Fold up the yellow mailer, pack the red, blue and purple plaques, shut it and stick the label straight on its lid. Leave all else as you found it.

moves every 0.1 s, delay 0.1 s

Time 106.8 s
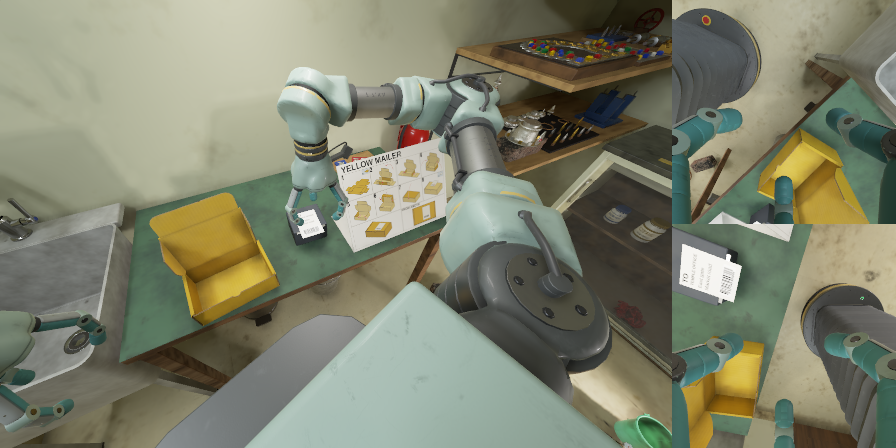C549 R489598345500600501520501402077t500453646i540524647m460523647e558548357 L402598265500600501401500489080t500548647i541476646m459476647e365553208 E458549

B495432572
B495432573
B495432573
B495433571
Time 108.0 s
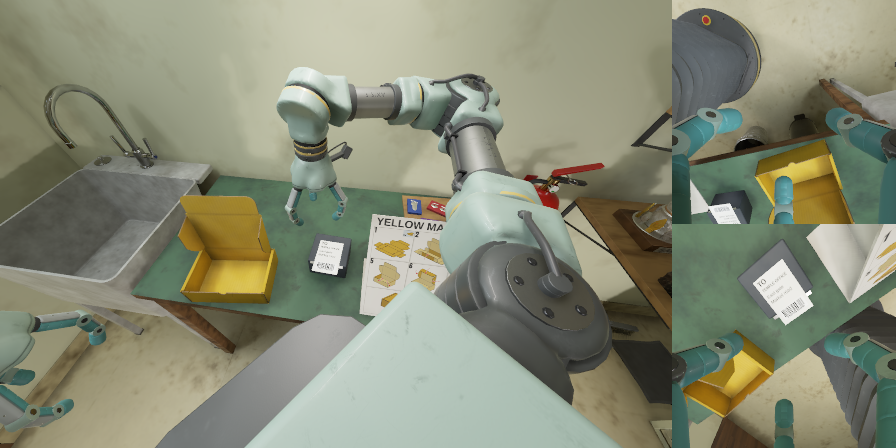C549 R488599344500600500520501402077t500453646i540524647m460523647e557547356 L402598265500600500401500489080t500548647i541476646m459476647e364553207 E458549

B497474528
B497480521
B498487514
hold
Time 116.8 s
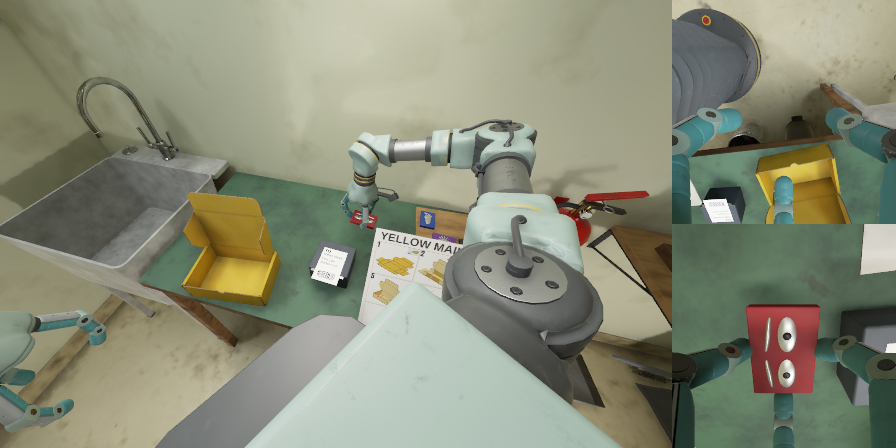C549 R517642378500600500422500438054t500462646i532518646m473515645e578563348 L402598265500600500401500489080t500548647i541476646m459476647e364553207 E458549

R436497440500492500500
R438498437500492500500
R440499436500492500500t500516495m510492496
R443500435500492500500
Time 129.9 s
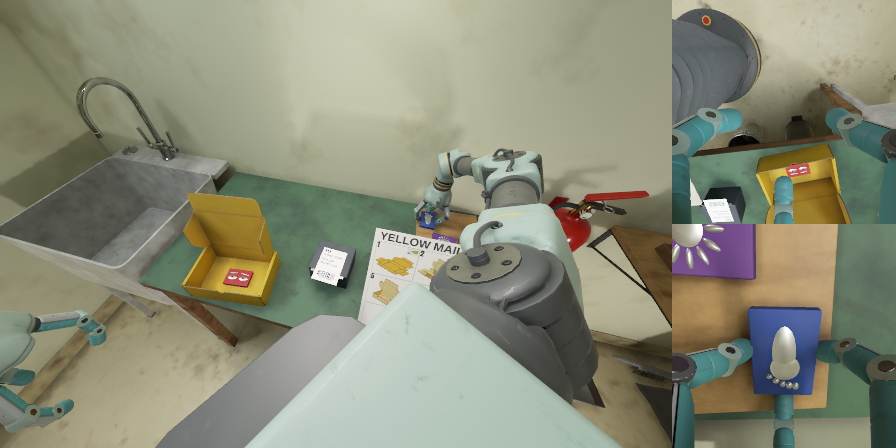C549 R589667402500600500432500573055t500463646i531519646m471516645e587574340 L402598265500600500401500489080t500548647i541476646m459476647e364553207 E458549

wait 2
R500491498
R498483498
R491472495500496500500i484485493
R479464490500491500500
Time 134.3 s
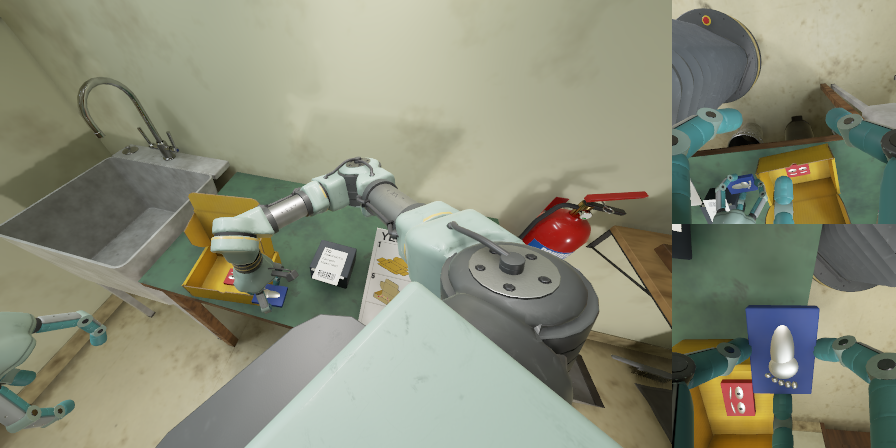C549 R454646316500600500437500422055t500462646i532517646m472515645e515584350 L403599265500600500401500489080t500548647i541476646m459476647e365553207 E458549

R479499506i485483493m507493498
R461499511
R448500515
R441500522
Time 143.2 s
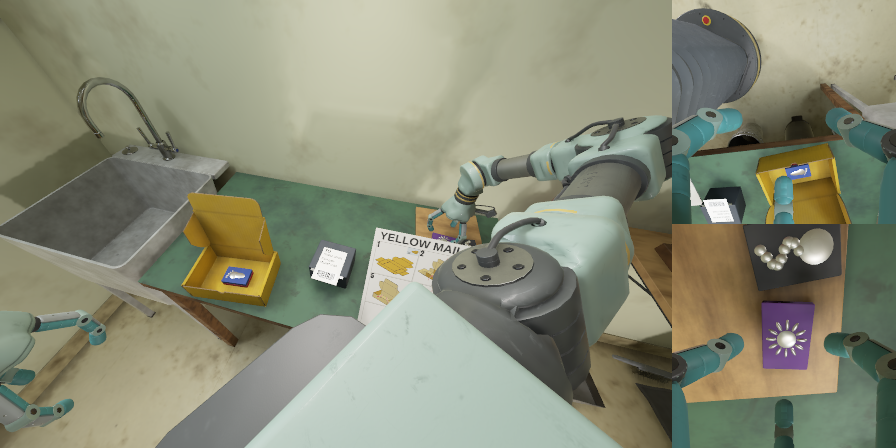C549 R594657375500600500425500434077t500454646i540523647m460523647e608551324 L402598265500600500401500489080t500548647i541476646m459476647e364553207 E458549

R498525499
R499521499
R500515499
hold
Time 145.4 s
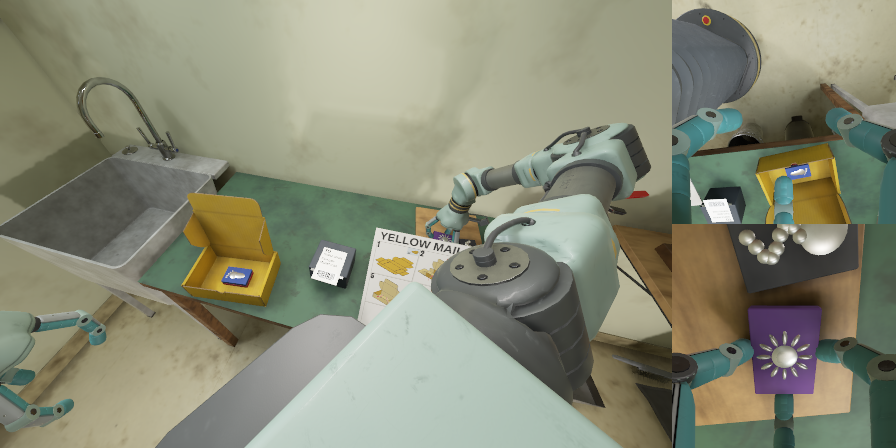C549 R593665376500600500423500436054t500463646i532519646m472516645e604555328 L402598265500600500401500489080t500548647i541476646m459476647e364553207 E458549

R462465509500499500500
R448468512500498500500
R432474514500497500500
R421479514500496500500t500516495i484483493m511492496
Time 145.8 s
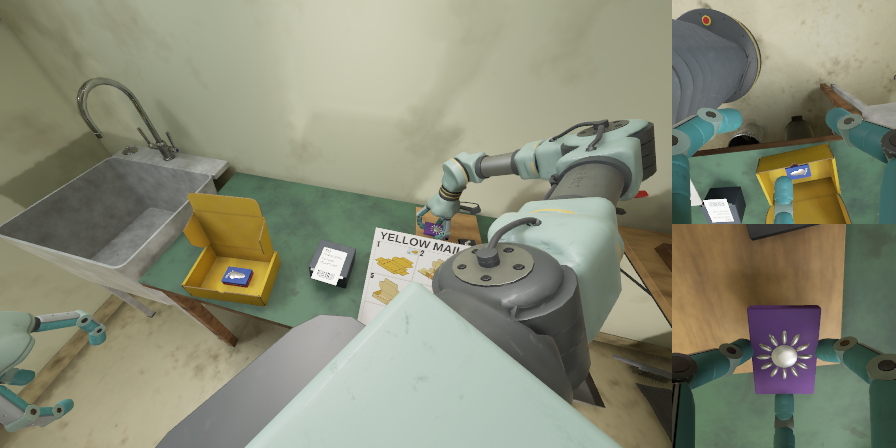C549 R581655379500600500424500435054t500463646i532519646m473516645e605553327 L402598265500600500401500489080t500548647i541476646m459476647e364553207 E458549

R414483512500496500500
R411484508500496500500
R409484500501496500500
R409483493501495500500e458518530
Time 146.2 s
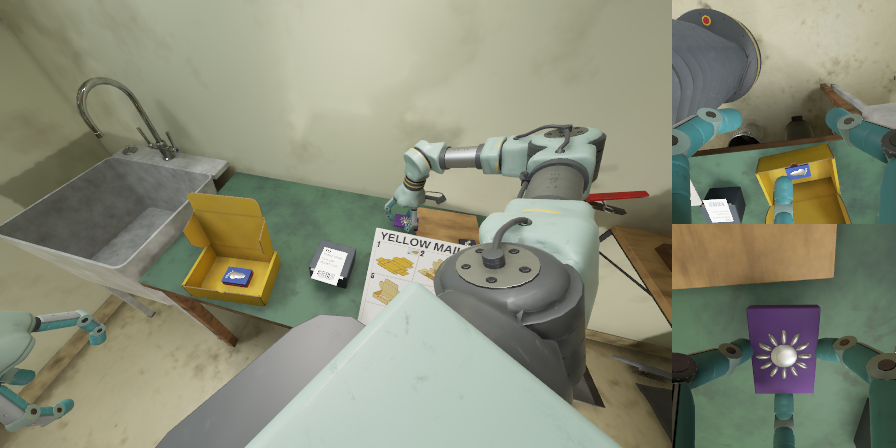C549 R553649383500600499427499432054t500463646i532518646m473516645e598559335 L402598265500600500401500489080t500548647i541476646m459476647e364553207 E458549

R409483487501495500500e454514530
R410483483500495500500
R414485474500496500500
R419488464500496500500i484482493m510493497
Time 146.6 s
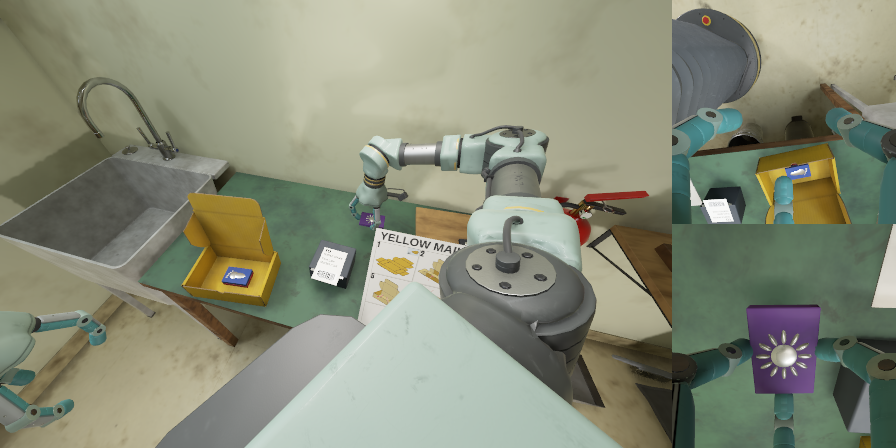C549 R524645380500600500431500428054t500463646i532518646m473516645e584565344 L402598265500600500401500489080t500548647i541476646m459476647e364553207 E458549

R426491452
R431494442500497501500
R434496435500497501500
R436498432500496500500
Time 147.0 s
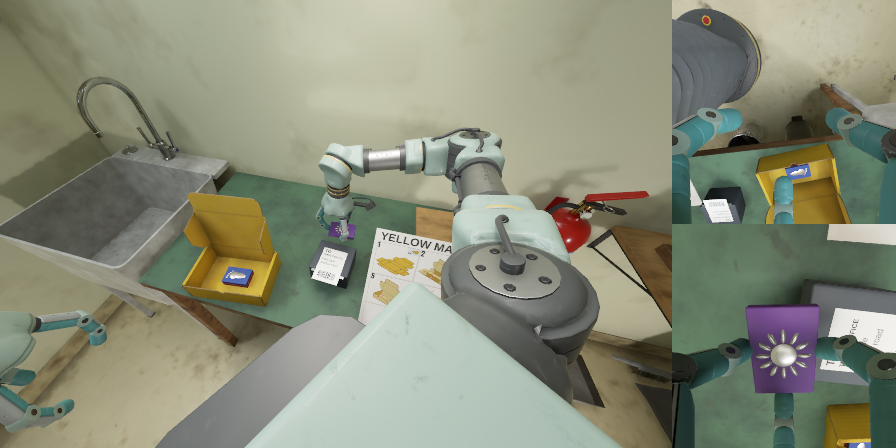C549 R499642365500600500433500425054t500463646i533518646m473516645e569569351 L402598265500600500401500489080t500548647i541476646m459476647e365553207 E458549

R440500430
R445501428500497500500t500516495m508493497
R450502426e436517503
R453503426499498500500
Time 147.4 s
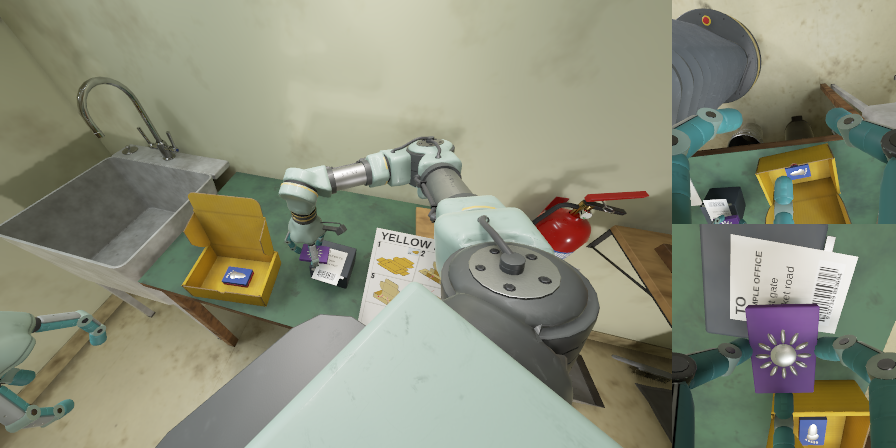C549 R479643343500600500436500423055t500462646i533517646m473515645e551575355 L402598265500600500401500489080t500548647i541476646m459476647e365553207 E458549

R451505433
R449506442
R452507456500499501500
R460506469t500517495m507494498
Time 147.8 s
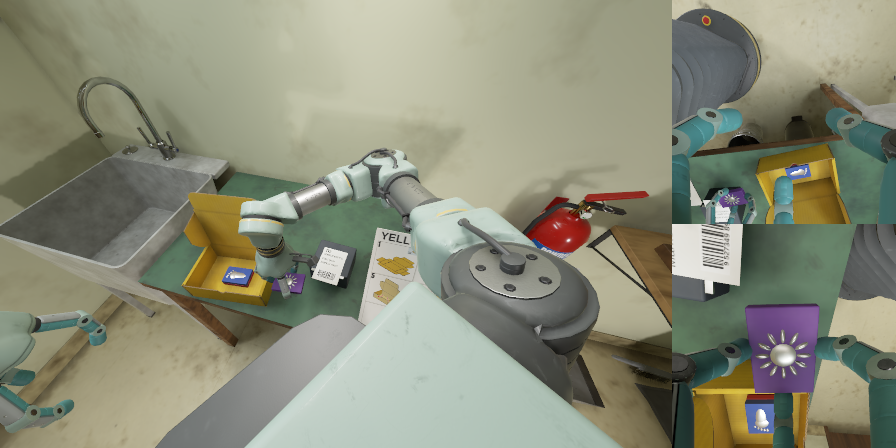C549 R463645322500600500437500422055t500462646i533517646m473515645e528581354 L403598265500600500401500489080t500548647i541476646m459476647e365553207 E458549

R474503482
hold
R497499497500500500500
hold
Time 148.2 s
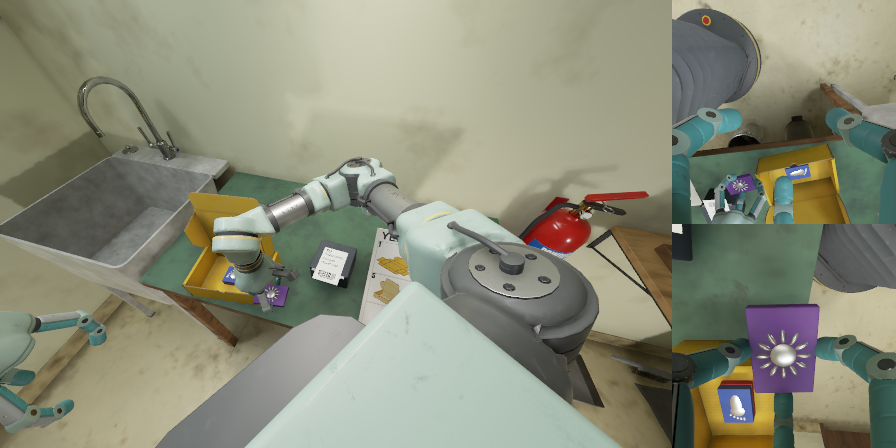C549 R454646316500600500438500422055t500462646i533517646m473515646e516584351 L403598265500600500401500489080t500548647i541476646m459476647e365553207 E458549

hold
Ri484482492m506494497
hold
R501499500
R502499501
Rt501517495m505494498
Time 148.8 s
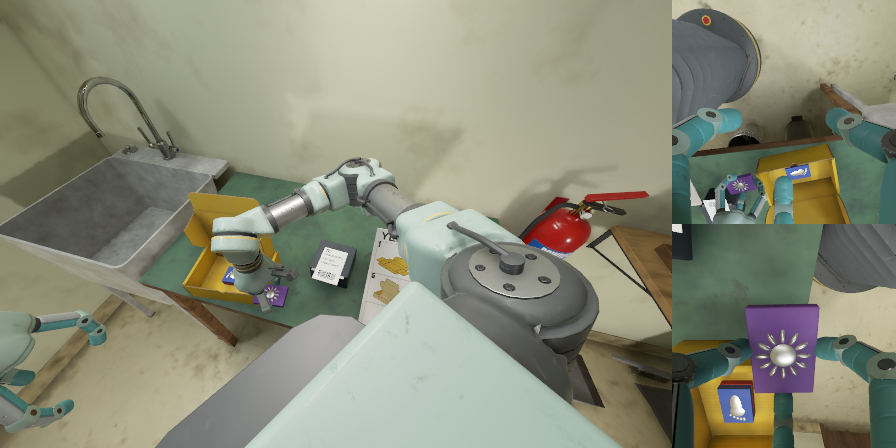C549 R454646316500600500438500422055t500462646i533517646m472515645e515584350 L403598265500600500401500489080t500548647i541476646m459476647e365553207 E458549

hold
hold
hold
R489499503
R476500506
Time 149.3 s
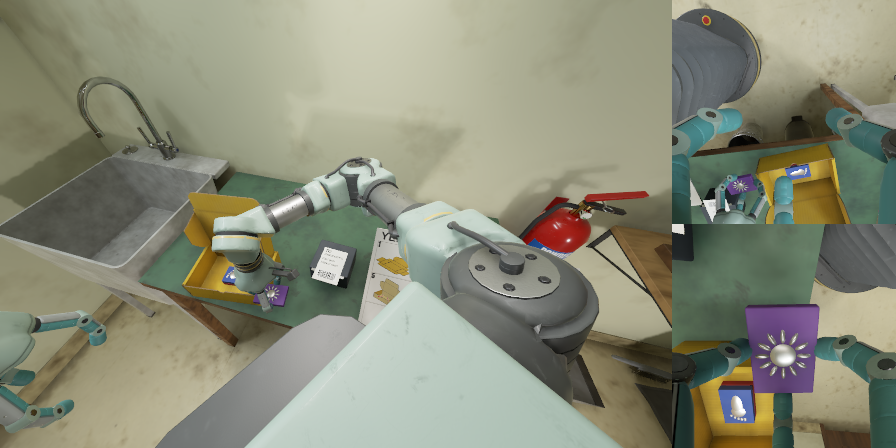C549 R454646317500600500438500422055t500462646i533517646m472515645e516584351 L403598265500600500401500489080t500548647i541476646m459476647e365553207 E458549

R456500512
R442500517
R435500525
R436501533
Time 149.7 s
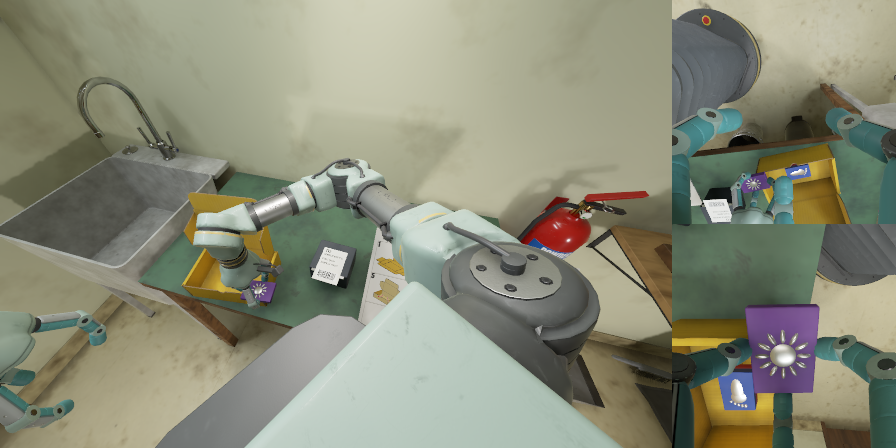C549 R443647320500600500438500422055t500462646i533517646m472515645e507583348 L402598265500600500401500489080t500548647i541476646m459476647e365553207 E458549

R444504540t501517495m504494499
R455508544
R472517542
R488527536
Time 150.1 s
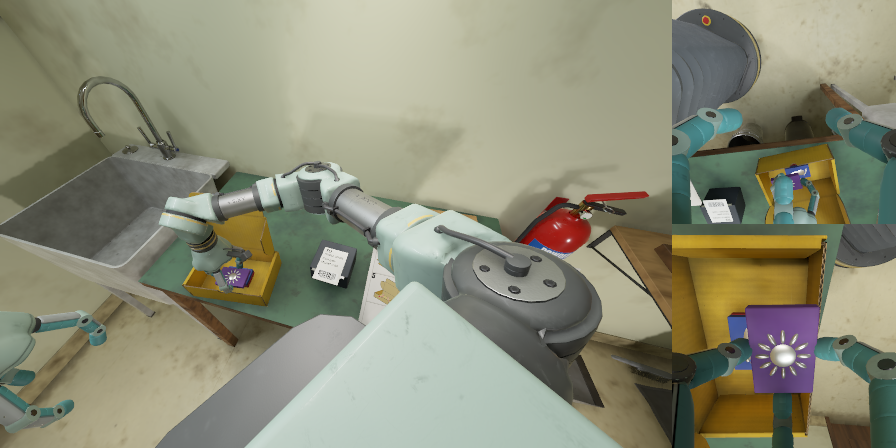C549 R423648332501600499438500422055t500462646i533517646m472514646e493581342 L403598265500600500401500489080t500548647i541476646m459476647e365553207 E458549

R498534523
R502535512
R502528504
R502519501t501513496i486489495m504496498
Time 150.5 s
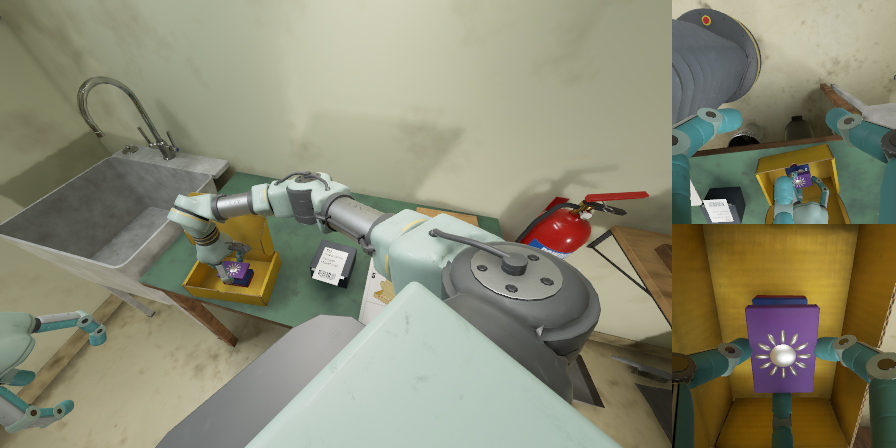C549 R420658341500600499438500422055t500462646i533517646m471514646e489585338 L403598265500600500401500489080t500548647i541476646m459476647e365553207 E458549

R502510500t500504499i496495499m501499500
Rt500499500i501500500m499500500
Rt500498500i503500500m498501500
Rt500497500i503501500m497502500
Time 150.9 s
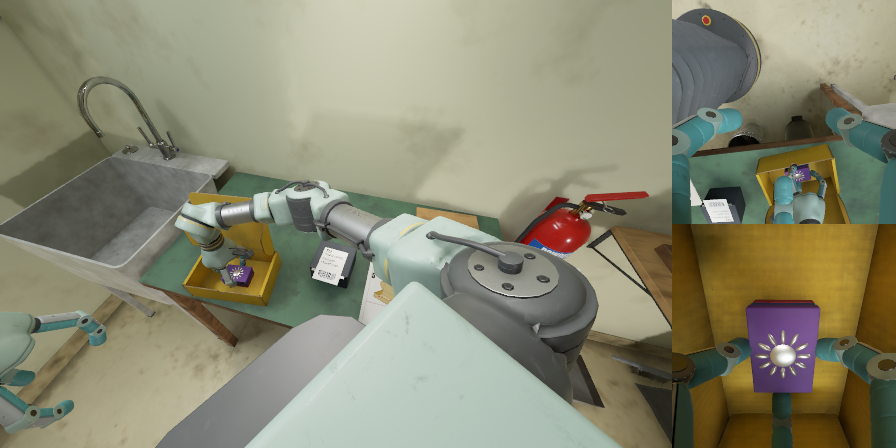C549 R420664342500600500438500422057t500461646i533518646m471514646e489588336 L403598265500600500401500489080t500548647i541476646m459476647e365553207 E458549

Rt500496500i504501500m496502500
R501498499t500495500i504503500m493505500
Rt500498500i502502500m494505500
Rm496505500
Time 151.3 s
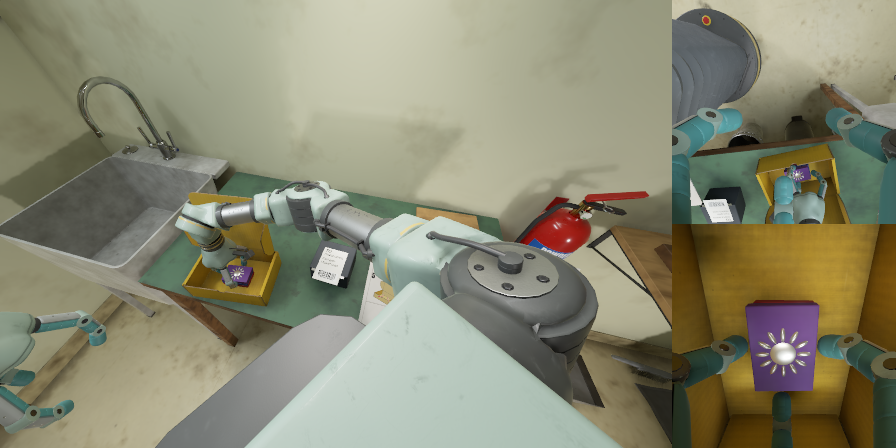C549 R420664342500600500438500422066t500456646i537520646m466517646e489588336 L403598265500600500401500489080t500548647i541476646m459476647e365553207 E458549

hold
hold
Ri500501501
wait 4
R503498499
hold
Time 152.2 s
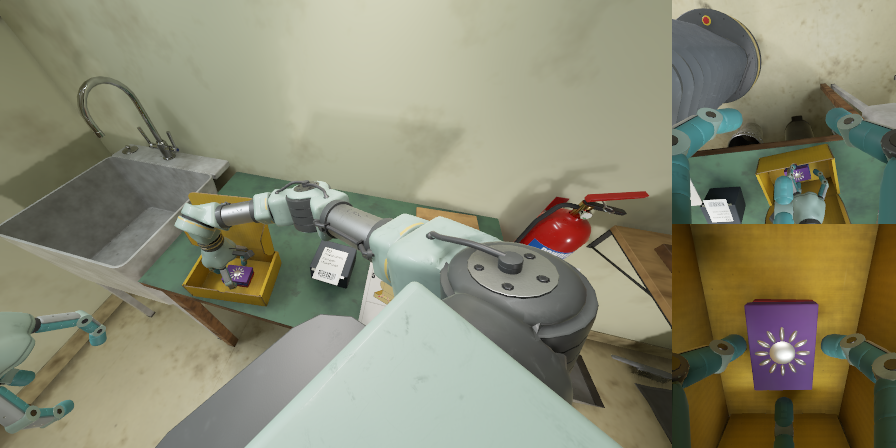C549 R420664342500600500438500422071t500456646i538522647m463522646e489588336 L403598265500600500401500489080t500548647i541476646m459476647e365553207 E458549

hold
R502499500
hold
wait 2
R501490499 L502493499500497499500i501500500m499500500
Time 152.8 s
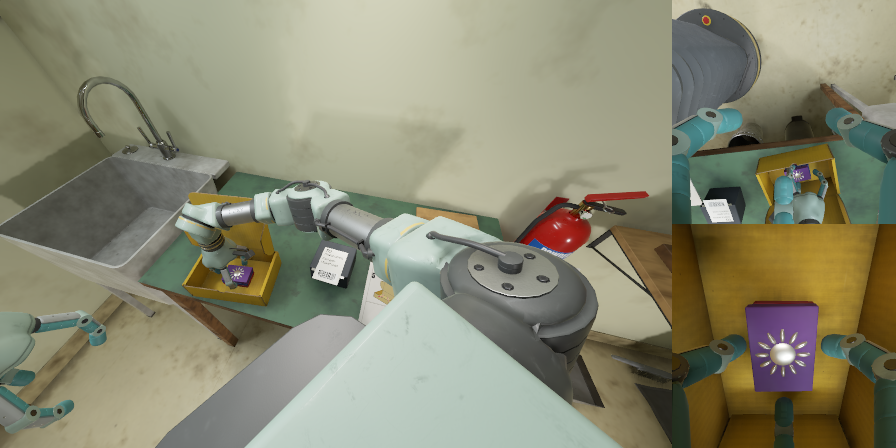C549 R420664342500600500438500422071t500456646i538522647m463522646e489588336 L403598265500600500401500489080t500548647i541476646m459476647e365553207 E458549

R501479498t500498501i502501500m498501501 L502486497501492498500t500502500i503499500m497499500
R502462495500499500500 L500476495502486497500
R503450488500497500500m498501500 L498469492503482496500t500502500i502499500m498499500
R505440478500494500500 L497465490504479495500
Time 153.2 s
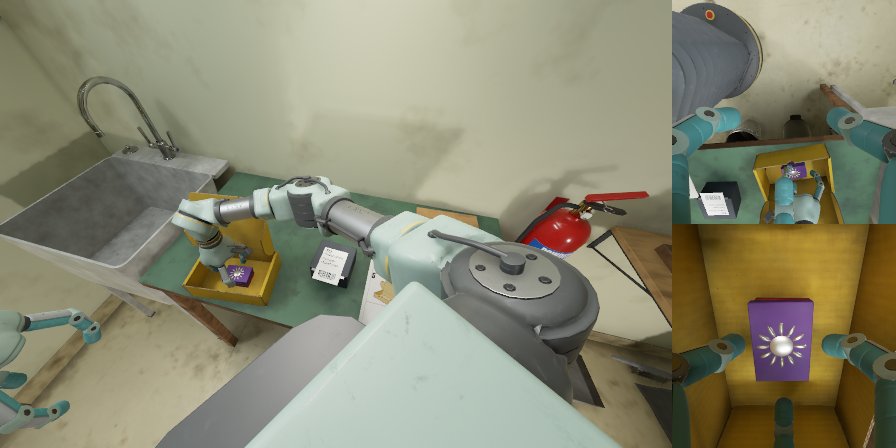C549 R420659341500600500438500422074t500454647i539523647m461522647e489585338 L403595264502600501402502482083t500549647i543475646m457475647e365552206 E458549

R509434469500490500500t500498500i503501500m497502500 L496463489505477494500t500503500i502498500m498498500
R516429465500486500500 L496463489505477494500
R523426466500483500500m498501500 L496463489505477494500i502499500
R528424468500480499500 L496463489504477494500
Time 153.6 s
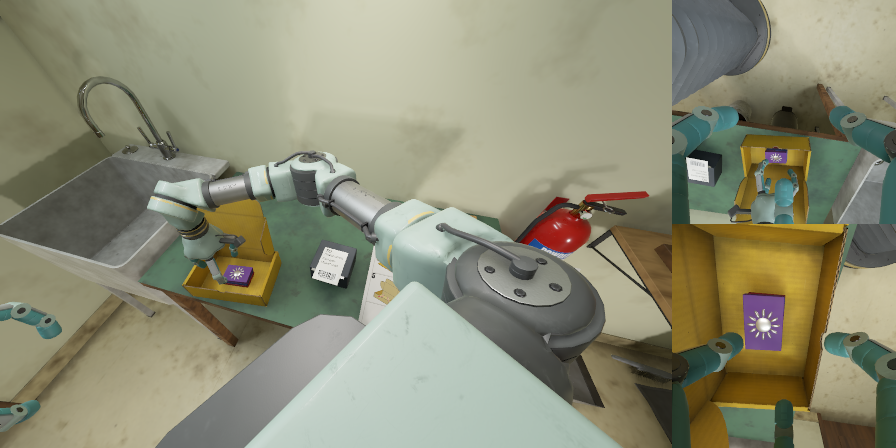C549 R422638333500600500446500416079t500453647i541523647m459524647e492574344 L401584261507599508410510458088t500552647i545474646m455474647e365549199 E458549

R531422471500479499500t500497500i503502500m497501500 L496464490504477494500
R533422473500479500500 L497469491503481495500
R534421475500479501500 L498475493503485496500
R535421478501479502500m499501500 L499484495502491498500
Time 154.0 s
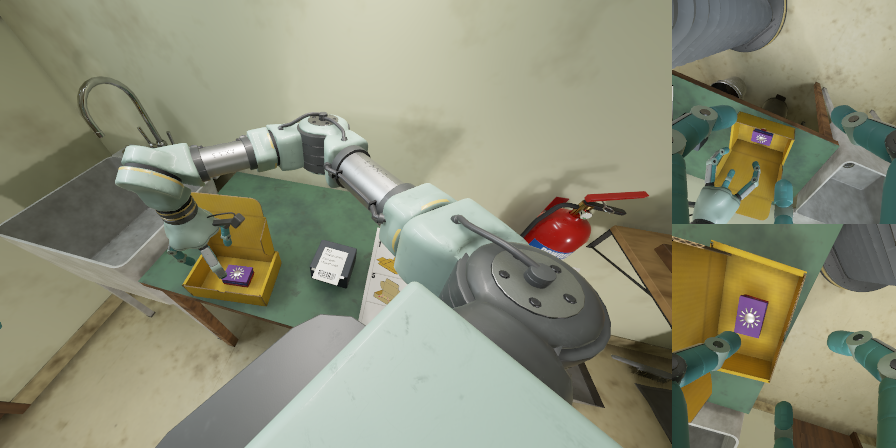C549 R430614323499600501466501406084t500450647i543525647m457525647e496557349 L399573258511598514424518438089t500553647i546474646m455473647e365546194 E458549

R536420480502478503500t500497500i502501500m498502500 L501491498501495499500
R537421481502478503500
R536423482502479503500
R531434484502483503500
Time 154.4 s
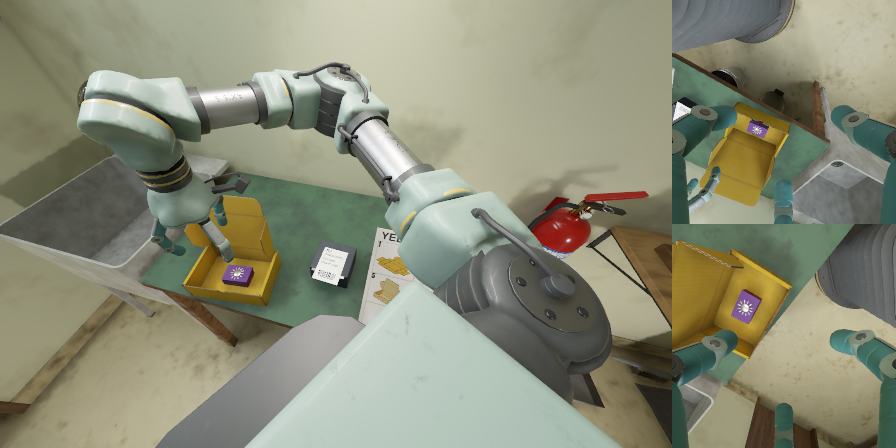C549 R441588316496600503489502401088t500448647i545526647m455526647e503540351 L399569257512598517430520432089t500553647i546474646m455473647e365545192 E458549

R525449488502487502500e514469497
R515469492501492501500
R508484496
L501499500
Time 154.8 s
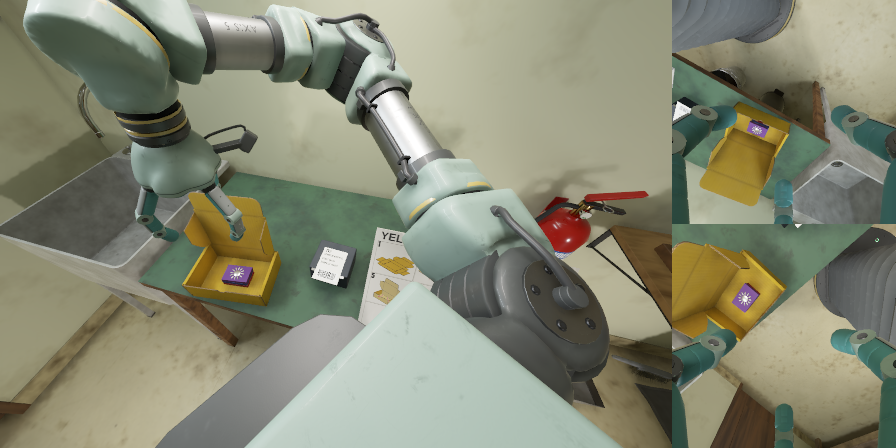C549 R449570312492600504506505400090t500447647i546526647m454527647e508527350 L399569257512598517430520432089t500553647i546474646m455473647e364545193 E458549

hold
hold
hold
hold
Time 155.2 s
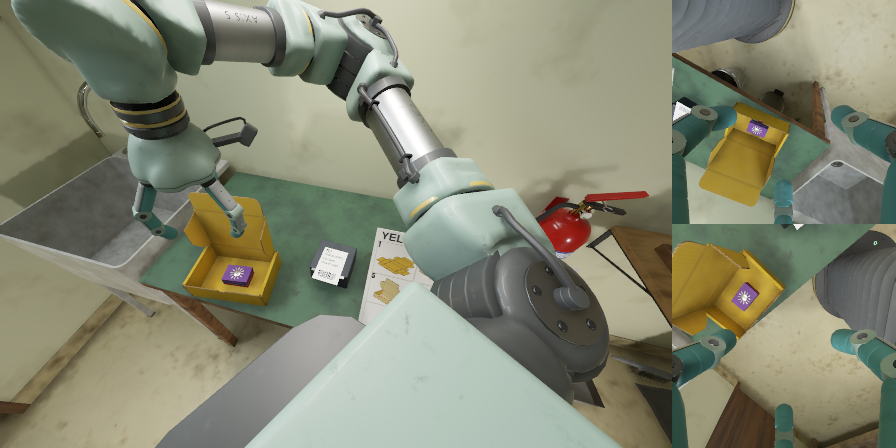C549 R450569312492600504507504400090t500447647i546526647m454527647e509527350 L399569257512598517430520432089t500553647i546474646m455473647e365545192 E458549

hold
L503498500
hold
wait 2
E502500
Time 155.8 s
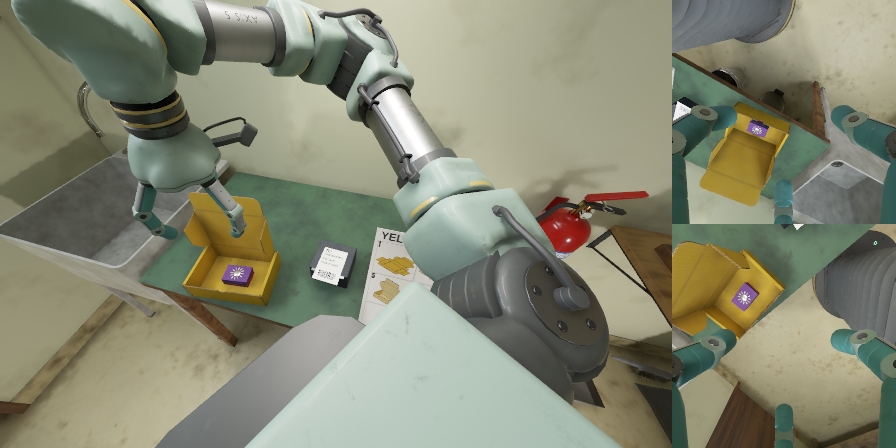C549 R450569312492600504507504400090t500447647i546526647m454527647e509527350 L399569257512598517430520432089t500553647i546474646m455473647e365545193 E458549

E518495
E548487
E581478
E604471
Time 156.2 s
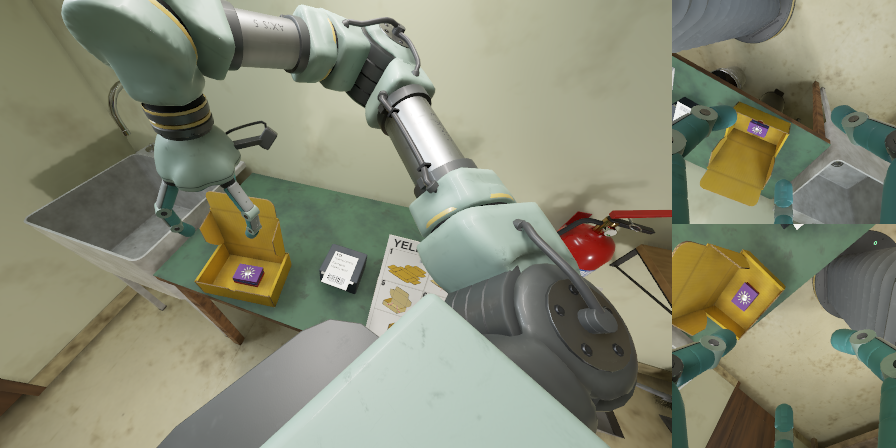C547 R459569316493600505497504400090t500447647i546526647m454527647e521527348 L402569267513598516423520440089t500553647i546474646m455473647e362545207 E464547

E609470
L502499499 E594474
E563483
hold
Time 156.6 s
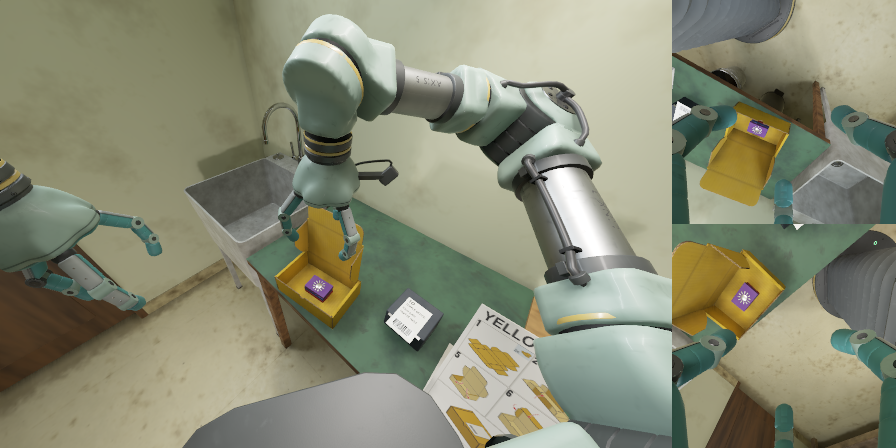C541 R499572323495600507455504411090t500447647i546526647m454527647e569530326 L427572303519598509405520477089t500553647i546474646m455473647e365548264 E489540

hold
hold
hold
hold
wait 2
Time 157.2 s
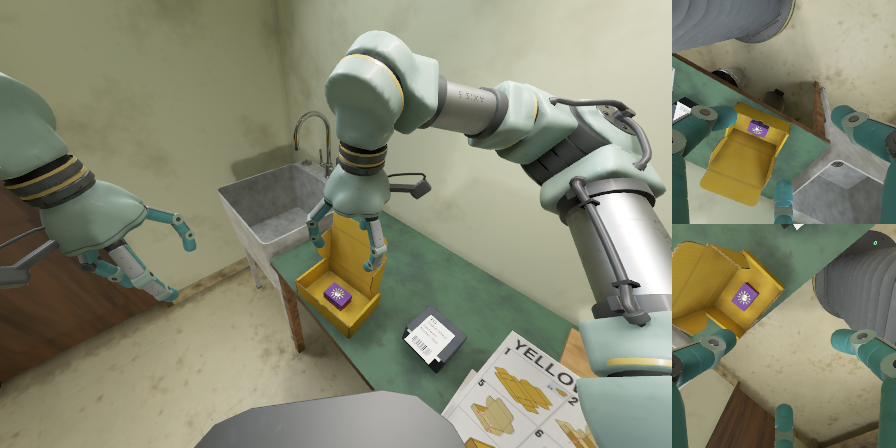C540 R506572323496600508449504414090t500447647i546526647m454527647e576530321 L433572307519598507403520485089t500553647i546474646m455473647e368549274 E493539

B500503497
B501507491
B502514483
B503520476
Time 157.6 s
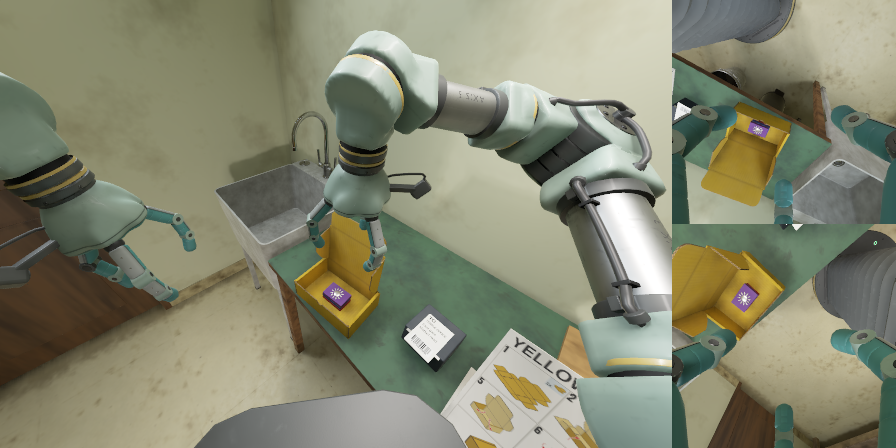C539 R506572323496600508449504414090t500447647i546526647m454527647e576530321 L433572307519598507403520485089t500553647i546474646m455473647e368549274 E493539

B504526470
B505531463
B506536457
B507541450
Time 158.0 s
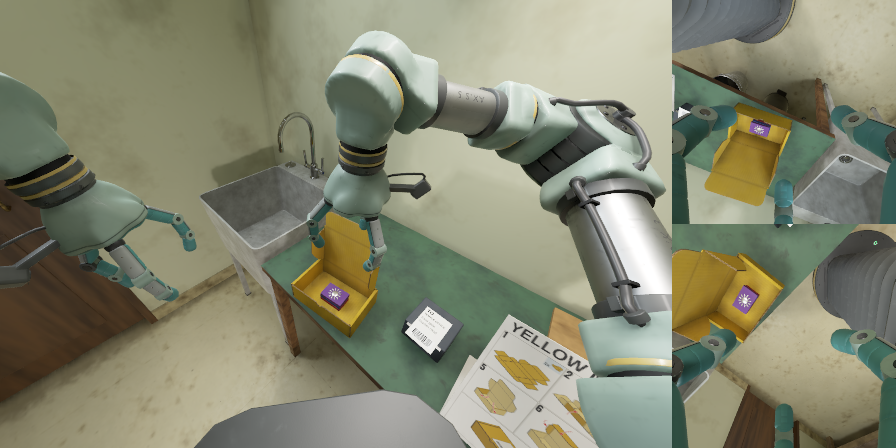C539 R506572323496600508449504414090t500447647i546526647m454527647e576530322 L433572308519598507403520485089t500553647i546474646m455473647e369549272 E493539

B508546445
B509550440
B510553436
B511557431
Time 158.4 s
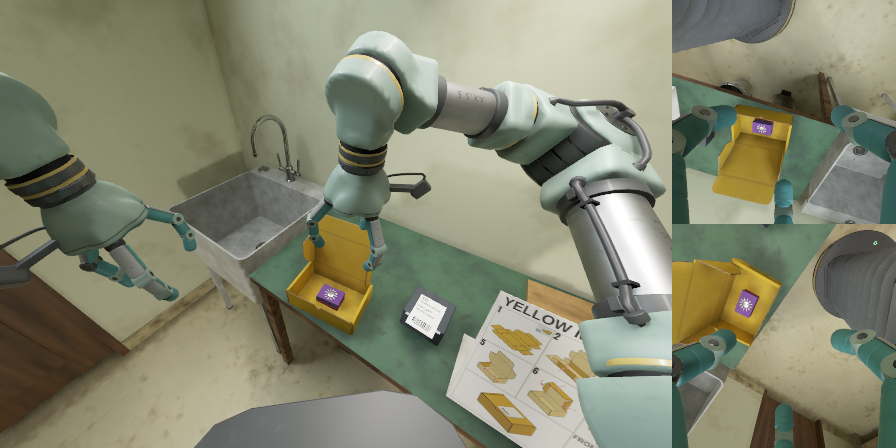C539 R506572323496600508449504414090t500447647i546526647m454527647e576530323 L433572308519598507403520485089t500553647i546474646m455473647e369549272 E493539

B511560428
B512562425
B512564423
B513565421
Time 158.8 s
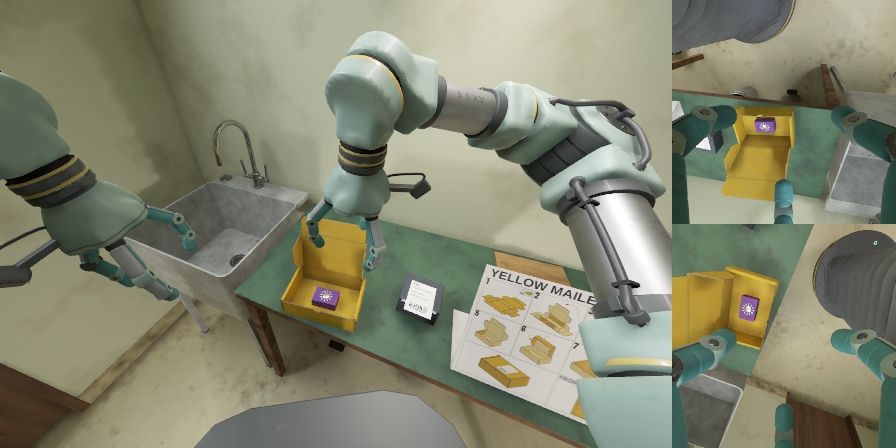C539 R506572323496600508449504414090t500447647i546526647m454527647e577530324 L433572308519598507403520485089t500553647i546474646m455473647e370549271 E493539

B513566420
B514566420
B513566420
B513565421
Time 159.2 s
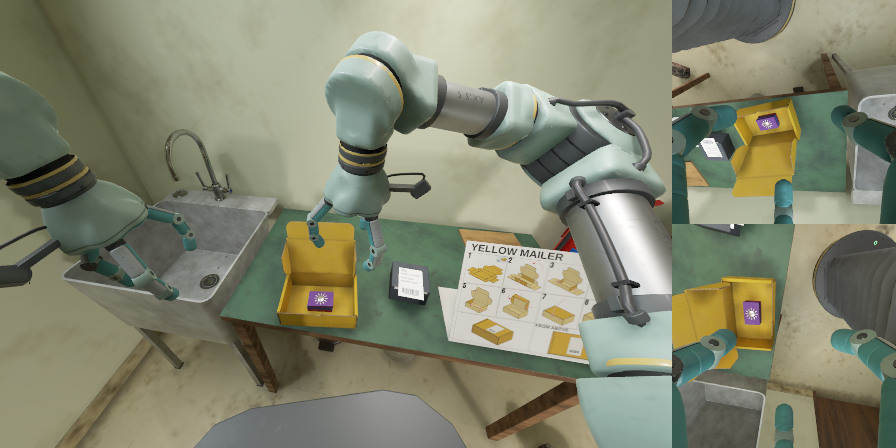C539 R506572323496600508449504414090t500447647i546526647m454527647e577531324 L433572308519598507403520485089t500553647i546474646m455473647e370549271 E493539

B512563423
B512561426
B511559429
B511556432
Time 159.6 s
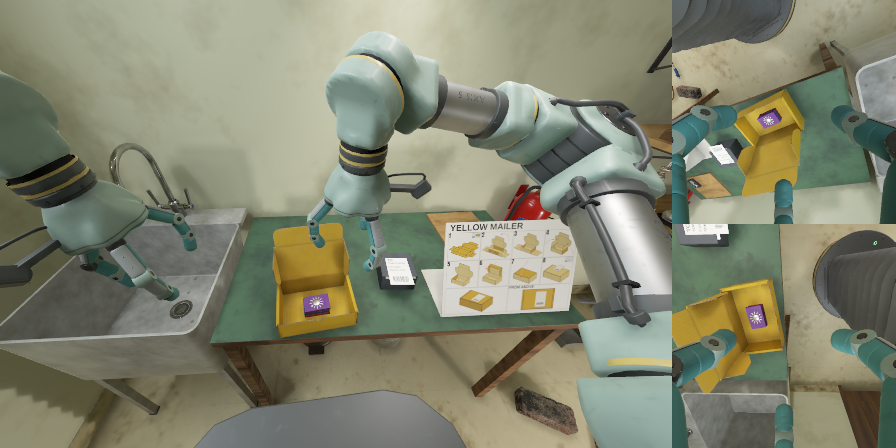C539 R506572323496600508449504414090t500447647i546526647m454527647e578531323 L433572308519598507403520485089t500553647i546474646m455473647e371549271 E493539

B510553436
B509549441
B507545446
B507540452
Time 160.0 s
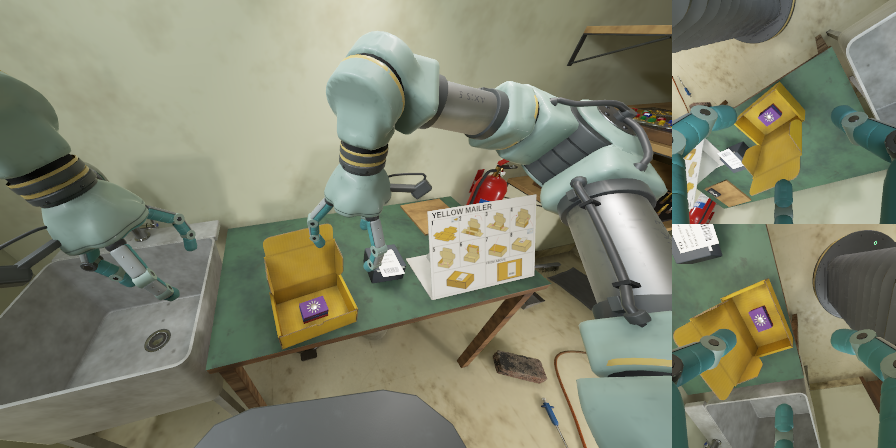C539 R507572323496600508449504414090t500447647i546526647m454527647e578530322 L434572308520598507403520485089t500553647i546474646m455473647e370549272 E493539

B506535458
B505529465
B503524471
B502518478
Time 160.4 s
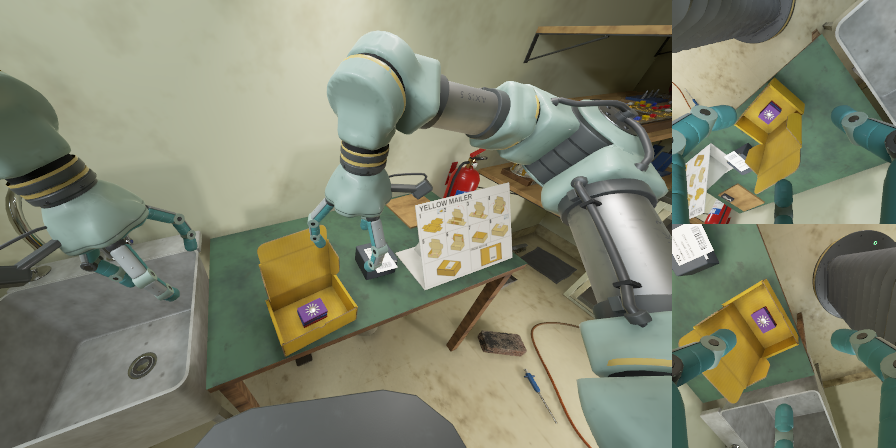C540 R507572323496600508449504414090t500447647i546526647m454527647e578530321 L434572308520598507403520485089t500553647i546474646m455473647e370548273 E493539

B502512485
B501506493
hold
hold
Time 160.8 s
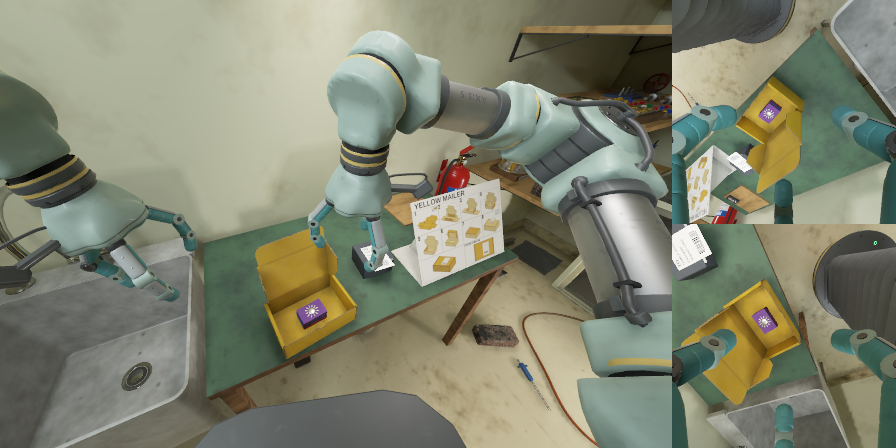C540 R507572323496600508449504414090t500447647i546526647m454527647e578530321 L434572307519598507403520485089t500553647i546474646m455473647e369548275 E493539

hold
hold
hold
hold
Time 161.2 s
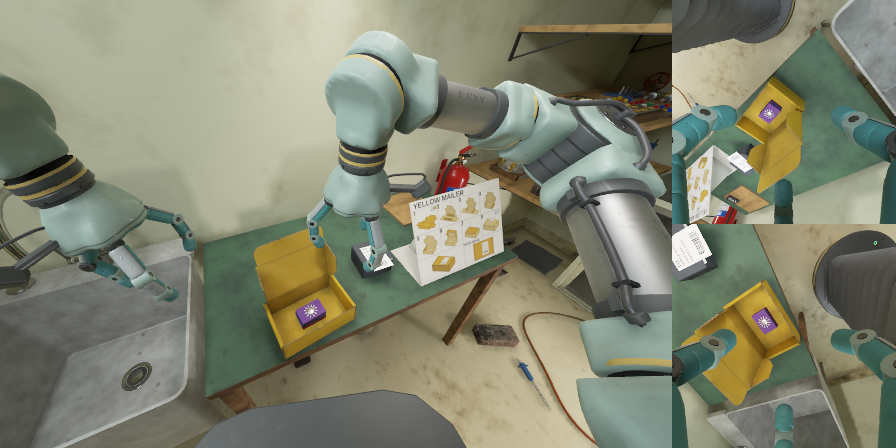C540 R506572323496600508449504414090t500447647i546526647m454527647e576530321 L433572307519598507403520485089t500553647i546474646m455473647e368549274 E493539

R501502499 L501502499
R502506499e500508500 L502506499e501508501
R502512499e500515500 L502512498e501514501
R502519499e500521500 L502518498e501520501
